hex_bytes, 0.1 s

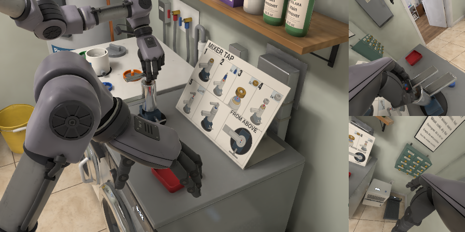R -33 419 403, 0 100 0, 99 0 15, 96, tips 15 -12 123, 26 105 124, 5 106 125, -16 106 122, -40 102 103. L -97 620 1100, 0 100 0, -46 0 89, 22, tips 15 -23 124, 22 -60 125, 5 -60 126, -11 -40 65, -27 -37 59. Base. Camera 822, 0 59 81, 100 1 0

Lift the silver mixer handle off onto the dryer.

800800800800800800000800800800800800800800800800800800800800800800800800800800800800F148017DC7F28018167EF8008177EF8008008008008007ED800800800
